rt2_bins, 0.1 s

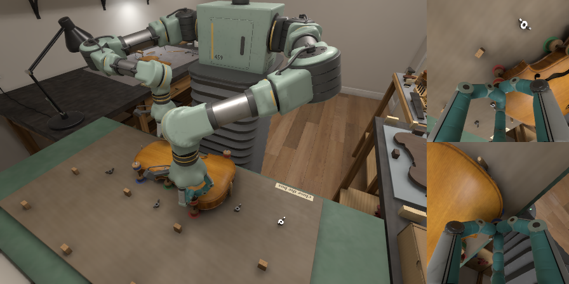R 363 -125 913, -1 1 -100, -98 -19 1, 8, tips 0 -12 130, 11 0 131, -11 8 132. L 566 108 914, 0 1 -100, -32 -95 0, 6, tips 0 11 132, -4 1 120, -18 -4 134. Base. Camera 850 332 1392, -69 -37 -62, -47 88 0

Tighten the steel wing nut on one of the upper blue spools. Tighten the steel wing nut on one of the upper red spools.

0 128 128 128 128 127 138 255 127 125 130 134 126 134 126 135 134 128 129 128 127 127 143 255 128 131 132 128 128 128 120 126 136 128 128 128
